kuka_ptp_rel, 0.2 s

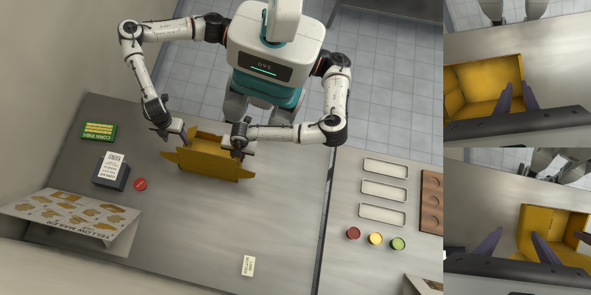R joints 110 55 -111 103 108 -77 36, 451 -242 972, -2 17 -99, -14 98 17, 80. L joints 109 11 -113 97 107 -70 87, 415 13 935, 0 1 -100, -14 99 1, 26. Torso joints 375. Base. Camera 872 119 2272, -33 -13 -93, -37 93 0

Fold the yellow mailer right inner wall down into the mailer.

R: PTP_REL {A1 -1.40, A2 -2.98, A3 -1.74, A4 1.25, A5 -1.16, A6 3.89, A7 3.50}
R: GRIP(71.3)
L: PTP_REL {A1 -0.06, A2 0.02, A3 -0.05, A4 0.03, A5 -0.07, A6 0.08, A7 0.02}
L: GRIP(26.3)
